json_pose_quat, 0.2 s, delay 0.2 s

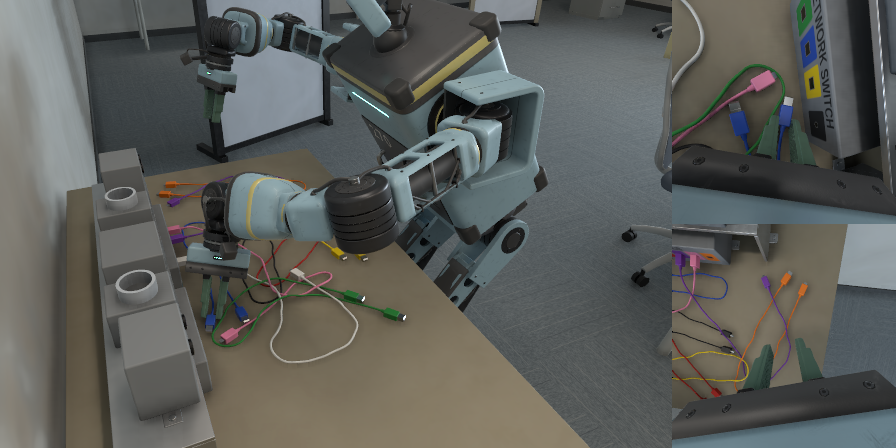R 447 -362 193, 28 10 -96, 33 -94 0, 32. L 591 191 21, 32 33 -89, 92 -35 20, 16. Base. Camera 677 968 680, -34 -78 -53, -91 40 0
{"right": {"position": [0.447, -0.362, 0.193], "rotation": [0.025, -0.975, -0.166, -0.147], "gripper": 0.032}, "left": {"position": [0.591, 0.191, 0.021], "rotation": [0.042, -0.787, -0.570, -0.232], "gripper": 0.016}, "base": [0.000, 0.000, 0.000]}

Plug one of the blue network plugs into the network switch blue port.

{"right": {"position": [0.448, -0.361, 0.193], "rotation": [0.025, -0.975, -0.166, -0.148]}, "left": {"position": [0.588, 0.202, 0.056], "rotation": [0.038, -0.825, -0.517, -0.227], "gripper": 0.008}}
